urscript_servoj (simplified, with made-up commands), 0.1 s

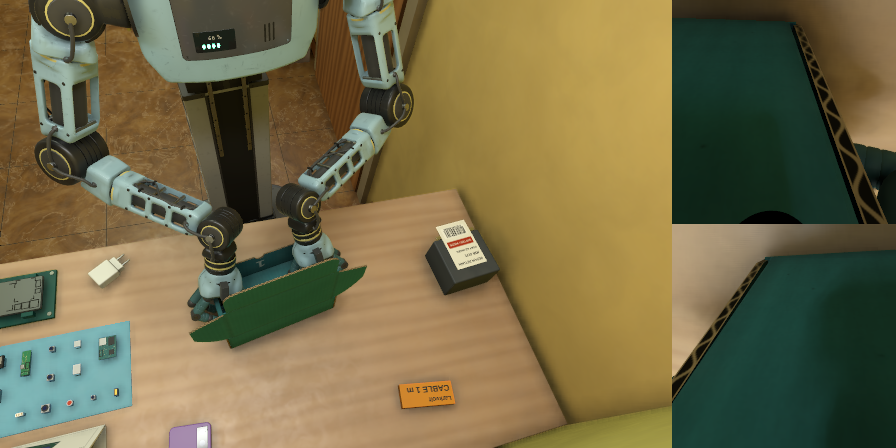R joints 8 25 -47 99 -8 -78 -36, 447 -172 11, 47 -24 -85, 11 97 -21, 4, tips 19 -10 108, 19 11 104, -19 12 105, -19 -8 110. L joints 24 18 -66 92 1 -81 -22, 443 62 16, 45 12 -88, -8 99 10, 3, tips 19 10 106, 19 -10 104, -19 -11 105, -19 9 107. Torso joints 757. Base. Camera 767 -147 915, -43 28 -86, 39 92 11
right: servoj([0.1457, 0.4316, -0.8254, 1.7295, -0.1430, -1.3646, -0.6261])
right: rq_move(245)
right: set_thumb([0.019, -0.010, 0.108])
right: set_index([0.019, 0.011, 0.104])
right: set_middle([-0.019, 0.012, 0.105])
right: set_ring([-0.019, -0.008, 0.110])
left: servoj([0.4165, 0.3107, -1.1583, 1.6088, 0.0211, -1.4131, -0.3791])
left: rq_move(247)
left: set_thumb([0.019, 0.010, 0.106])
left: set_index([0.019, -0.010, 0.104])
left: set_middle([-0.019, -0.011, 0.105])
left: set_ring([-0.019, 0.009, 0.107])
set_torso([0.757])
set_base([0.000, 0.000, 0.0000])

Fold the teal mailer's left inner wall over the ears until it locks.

right: servoj([0.1474, 0.4281, -0.8277, 1.7225, -0.1453, -1.3612, -0.6252])
right: rq_move(255)
right: set_thumb([0.019, -0.007, 0.106])
right: set_index([0.019, 0.007, 0.102])
right: set_middle([-0.019, 0.007, 0.103])
right: set_ring([-0.019, -0.001, 0.105])
left: servoj([0.4146, 0.3105, -1.1660, 1.6087, 0.0083, -1.4036, -0.3758])
left: rq_move(255)
left: set_thumb([0.019, 0.002, 0.100])
left: set_index([0.019, -0.004, 0.102])
left: set_middle([-0.019, -0.003, 0.099])
left: set_ring([-0.019, -0.005, 0.094])
set_base([0.000, 0.000, -0.0003])
